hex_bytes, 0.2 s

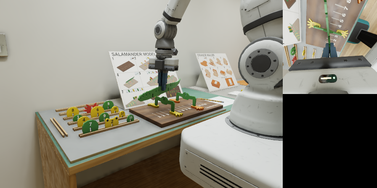R 89 155 750, -1 100 0, 85 1 -53, 4. Base. Camera 293, 1 24 97, 100 -2 0

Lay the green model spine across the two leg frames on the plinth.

A4187E8058128099CEFF5800800800
